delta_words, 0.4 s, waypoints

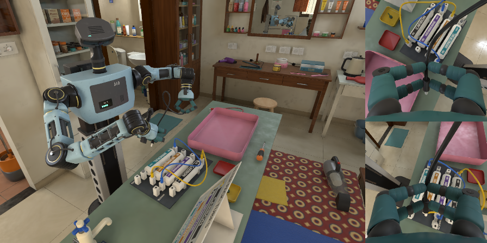R -128 519 797, 21 71 68, 96 0 -29, 0, tips 19 -7 110, 19 9 110, -19 11 109, -19 -12 109. L 10 525 1009, -4 87 -49, -100 0 8, 1, tips 19 10 109, 19 -8 107, -19 -11 108, -19 13 108. Base. Camera 764, 0 49 87, 100 1 0

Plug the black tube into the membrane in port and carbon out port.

R right 0 tipaway 0t500507494i500489492m500490493r500510493 L right 0 tipaway 0 close 1t500494496i500507495m500508495r500491494 B514477513
